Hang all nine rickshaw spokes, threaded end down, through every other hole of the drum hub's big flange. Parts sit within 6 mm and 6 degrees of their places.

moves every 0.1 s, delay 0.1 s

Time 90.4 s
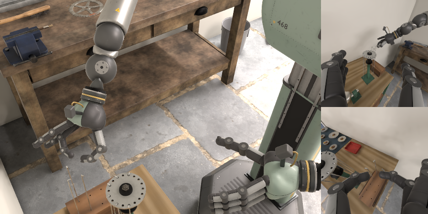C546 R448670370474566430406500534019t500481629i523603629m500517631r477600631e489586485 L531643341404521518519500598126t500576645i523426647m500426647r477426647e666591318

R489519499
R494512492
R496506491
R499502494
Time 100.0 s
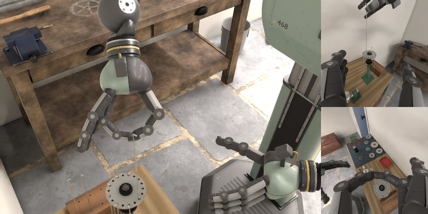C546 R488616342511565425401501486000t500491629i523589639m500505631r477589639e502560472 L531643341404521518519500598126t500576645i523426647m500426647r477426647e666590318

Ri500506496r500506495
hold
hold
R501502502
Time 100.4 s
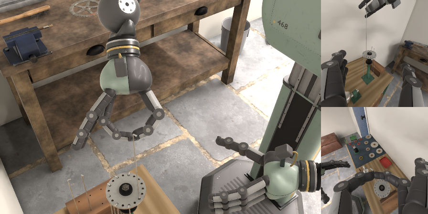C546 R488616342511565425401501486000t500491629i523595635m500505631r477595634e502560472 L531643341404521518519500598126t500576645i523426647m500426647r477426647e666590318

R501507502500501500500
R500519503
R500531503
R501544502
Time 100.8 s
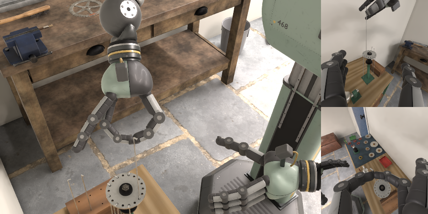C546 R488622342510566425401501487000t500491629i523595635m500505631r477596634e501563472 L531643341404521518519500598126t500576645i523426647m500426647r477426647e666590318

R501550502
R501554502
R500552503
R501545503
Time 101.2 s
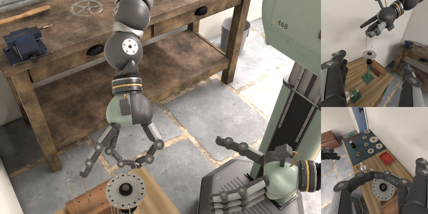C546 R488641342510566425401501487000t500491629i523595635m500505631r477596634e497571470 L531643341404521518519500598126t500576645i523426647m500426647r477426647e666590318

R501537503
R501523502
R500511502
hold
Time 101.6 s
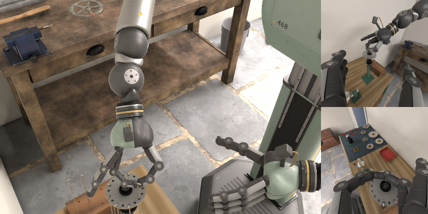C546 R488658343511566425401501487000t500491629i523595635m500505631r477596634e495580468 L531643341404521518519500598126t500576645i523426647m500426647r477426647e666591318

hold
hold
R501504501t500503498i500503498m500494497r500502499
R501509501t500500499i500499500m500499500r500499500
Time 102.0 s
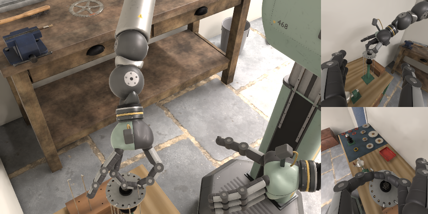C546 R488658343510565425401501487000t500491629i523595635m500505631r477596634e495581467 L531643342404521518519500598126t500576645i523426647m500426647r477426647e666591318

R501511502t500499500i500499501m500501500r500499500
R500509502i500498501
R500506502t500498500i500501499m500503500r500501499
R501503502t500495500i500504497m500506500r500504498
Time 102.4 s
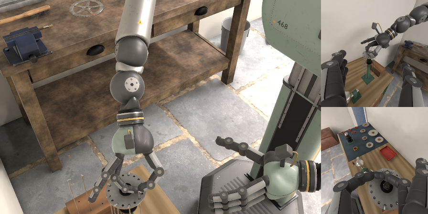C546 R488663342510565425401501487000t500490629i523595635m500506631r477596634e494583467 L531643341404521518519500598126t500576645i523426647m500426647r477426647e666590318

R501500503t500492500i500506496m500509500r500505497
R500497504t500491500i500505496m500510499r500505497
R496493507500501500500i500503497
R492490511500504500500t500496500i500503497
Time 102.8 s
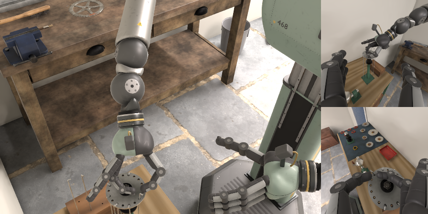C546 R488663343510566425401501487014t500483629i523600632m500515631r477602630e494583468 L531643341404521518519500598126t500576645i523426647m500426647r477426647e666591318

R482491518500508500500t500499500
R472493523501512500500
R465498526501514500500
R463502526501514501500r500500499
